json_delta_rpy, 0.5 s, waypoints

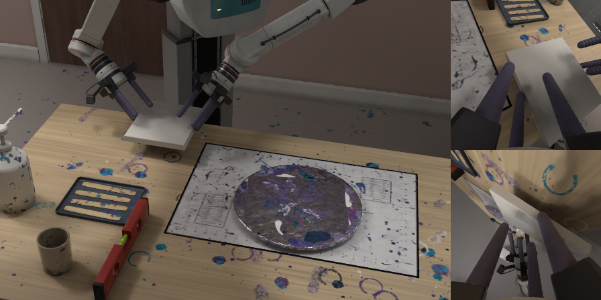R 318 -448 89, 72 30 -62, -57 -24 -78, 59. L 435 -345 88, 10 -76 -65, -82 -43 38, 58. Camera 1768 -1075 1063, -69 44 -58, 53 85 2

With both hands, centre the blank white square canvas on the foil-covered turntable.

{"right": {"position": {"x": 69.8, "y": 19.9, "z": 6.1}, "rotation": {"roll": 0.3, "pitch": -0.7, "yaw": 0.1}, "grip": 0.50}, "left": {"position": {"x": 63.6, "y": 21.4, "z": 6.1}, "rotation": {"roll": -0.6, "pitch": 0.2, "yaw": -0.5}}}
